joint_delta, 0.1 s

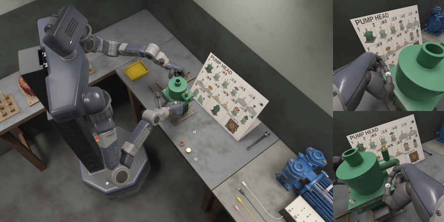R joints 87 46 -113 120 22 -42 84, 456 -116 171, 25 70 -67, 94 -34 0, 1, tips 18 34 105, 21 58 108, 6 43 72, -9 40 64, -21 39 58. L joints 38 40 -72 99 36 -59 54, 519 2 170, -2 -58 -82, -100 4 -1, 1, tips 18 -36 105, 18 -60 107, 6 -44 67, -10 -40 59, -21 -40 54. Torso joints 574. Base. Camera 186 -903 1466, 14 50 -86, 95 -31 -3

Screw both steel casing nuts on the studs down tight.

R499499500500499501500499t502522487i503479484m500500497r500500497l501500499 L502522501477569513438499t503477484i505522485m500500497r500499498l500500499 B500500500
